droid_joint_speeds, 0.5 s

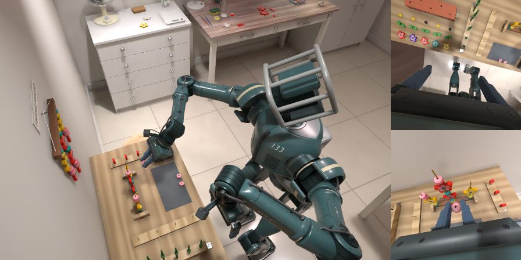R joints 82 51 -79 114 47 -76 -113, 560 -203 188, 71 -1 -71, -2 -100 -1, 22. L joints 130 43 -98 94 121 -107 54, 416 206 369, 0 0 -100, 0 -100 0, 110. Torso joints 352. Base. Camera 633 484 1165, -27 -59 -76, -91 40 0

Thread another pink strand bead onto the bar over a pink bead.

[0.23, -0.35, 0.10, -0.49, 0.20, -0.11, -0.23, 0.86, 0.00, 0.00, 0.00, 0.00, 0.00, 0.00, 0.00, 0.00, 0.000, 0.000, 0.000, 0.000]
